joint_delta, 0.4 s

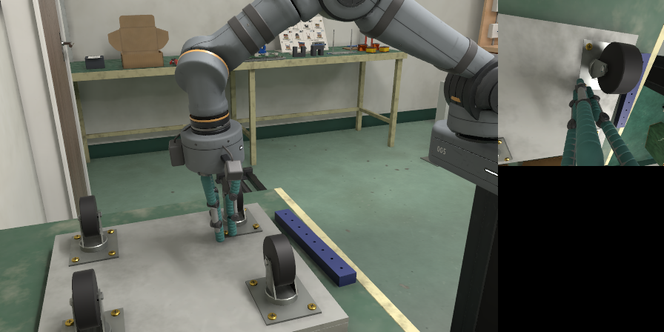R joints -36 49 51 75 -24 68 12, 606 -33 825, -8 -7 -99, -64 -76 10, 15. Torso joints 695. Base. Camera 754 652 1215, -26 -90 -36, -96 29 -2

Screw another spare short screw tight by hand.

R485547544405512586905485 B500500500
